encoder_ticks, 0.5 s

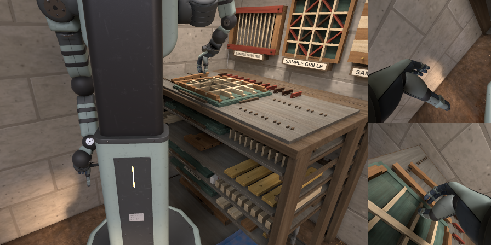R joints 132 16 -29 121 -43 12 -56, 438 -299 921, 0 0 -100, 90 45 0, 22, tips 14 22 105, 20 57 105, 5 56 105, -8 34 55. L joints 24 1 9 54 35 66 43, 155 257 491, 7 3 -100, -90 -42 -8, 81, tips 13 10 103, 18 -89 104, 3 -89 105, -11 -90 102. Torso joints 768. Base. Camera -739 -89 1150, 91 -9 -40, -9 -100 3
3548,2231,1713,3425,1564,2179,1410,22,14,22,105,20,57,105,5,56,105,-8,34,55,2326,2057,2150,2661,2442,2804,2534,81,13,10,103,18,-89,104,3,-89,105,-11,-90,102,768,0,0,2048

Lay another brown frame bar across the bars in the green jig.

3468,2183,1808,3280,1615,2155,1523,22,13,22,105,20,57,105,5,56,105,-8,34,55,2324,2056,2149,2658,2441,2803,2534,81,13,10,103,18,-89,104,3,-89,105,-11,-90,102,768,0,0,2048
